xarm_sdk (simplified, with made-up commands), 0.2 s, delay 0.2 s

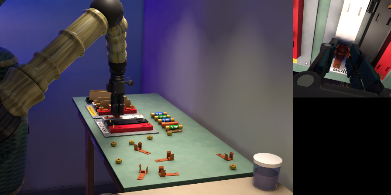R 661 308 63, 0 0 -100, -13 -99 0, 30. Base. Camera -19 -1398 621, 42 87 -26, 90 -43 3
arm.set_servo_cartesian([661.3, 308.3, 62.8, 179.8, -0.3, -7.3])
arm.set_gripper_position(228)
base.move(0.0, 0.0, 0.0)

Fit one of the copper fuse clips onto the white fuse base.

arm.set_servo_cartesian([661.6, 308.4, 59.8, 179.8, -0.3, -7.3])
arm.set_gripper_position(205)
base.move(0.1, 0.0, 0.0)
